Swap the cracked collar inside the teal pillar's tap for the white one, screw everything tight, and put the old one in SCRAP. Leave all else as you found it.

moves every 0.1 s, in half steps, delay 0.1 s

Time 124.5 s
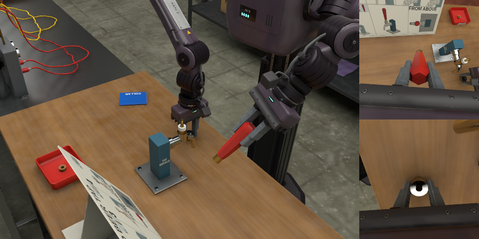C538 R508705488500600500417500444031e475584531 L533642412439579494466481592030e648587438

hold
hold
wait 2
R501470502
R499438498500498500500
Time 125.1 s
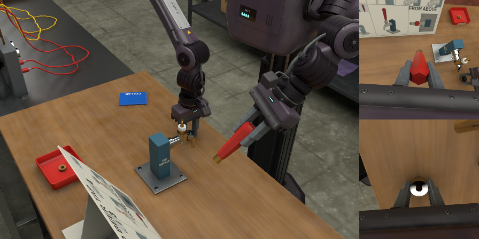C538 R508705488500600500417500444031e475584531 L533642412439579494466481592030e648587438

R496414487500484500500
R494402472500468500500
R492398457502454499500
R489402445502446499500
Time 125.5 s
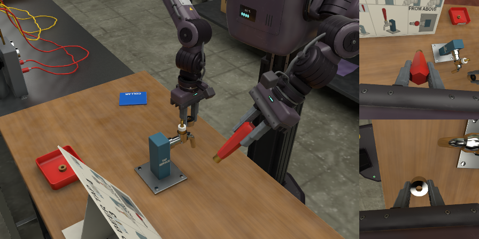C538 R507685483500600500428500430031e476572536 L533642412439579494466481592030e648587438

R488404441500442500500
R487406439500438500500
R487412437500434500500
R487424437500434500500
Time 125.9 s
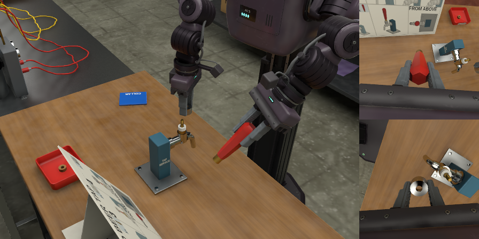C538 R504664469500600500467500406031e485560536 L533642412439579494466481592030e648587438

R486458444498442501500
R490496457498454501500
R494520477500474500500
R496528495500490500500
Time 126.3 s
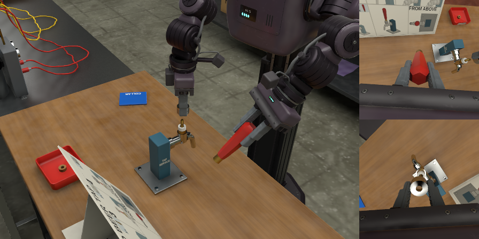C538 R502658458500600500507500400031e495556531 L533642412439579494466481592030e648587438

R499518502
hold
hold
hold
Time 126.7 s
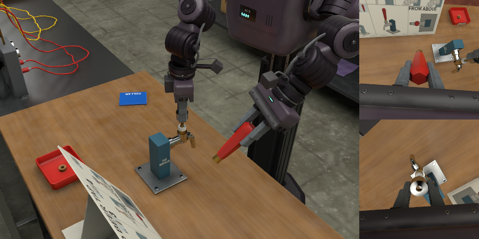C538 R501661457500600500509500400031e495558529 L533642412439579494466481592030e648587438

R501506502
R501516502
R501522504
R501522504
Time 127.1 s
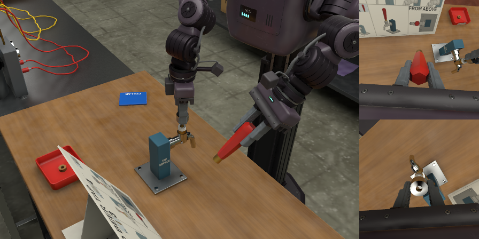C538 R502664457500600500509500400031e495559528 L533642412439579494466481592030e648587438

R501522504
R499522502
R499518502
R501514504
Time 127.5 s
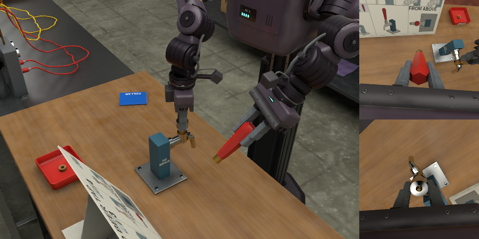C538 R502669457500600500509500400031e494562526 L533642412439579494466481592030e648587438

R501510504e490518494
R501508504e488520495
hold
hold
